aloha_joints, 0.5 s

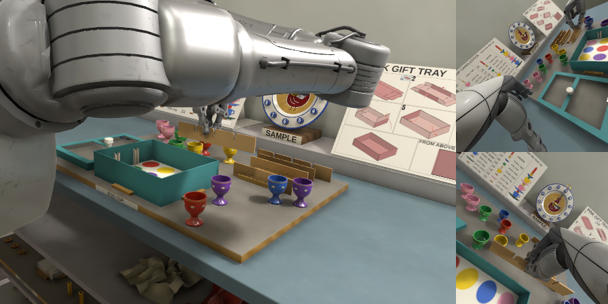R joints 76 48 -56 112 -130 103 -96, 600 -114 143, 4 -5 -100, 96 -27 5, 0, tips 17 43 134, 26 57 136, 7 58 135, -11 47 60. L joints 66 78 -55 104 100 -59 -7, 666 331 180, -1 0 -100, -68 73 0, 104, tips 9 10 133, 25 -112 135, 6 -113 135, -11 -113 131. Torso joints 627. Camera -190 -458 349, 90 33 -29, 36 -93 7
[1.155, 1.362, -0.952, 1.813, 1.744, -1.025, -0.125, 1.00, 0.009, 0.010, 0.133, 0.025, -0.112, 0.135, 0.006, -0.113, 0.135, -0.011, -0.113, 0.131, 1.320, 0.838, -0.984, 1.952, -2.263, 1.793, -1.678, 0.00, 0.017, 0.043, 0.134, 0.026, 0.057, 0.136, 0.007, 0.058, 0.135, -0.011, 0.047, 0.060, 0.627]

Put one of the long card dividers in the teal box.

[1.154, 1.361, -0.954, 1.815, 1.741, -1.022, -0.123, 1.00, 0.009, 0.010, 0.133, 0.025, -0.112, 0.135, 0.006, -0.113, 0.135, -0.011, -0.113, 0.131, 1.615, 0.644, -1.306, 1.946, -2.134, 1.766, -1.347, 0.00, 0.018, 0.058, 0.128, 0.023, 0.047, 0.133, 0.006, 0.052, 0.132, -0.011, 0.046, 0.061, 0.628]
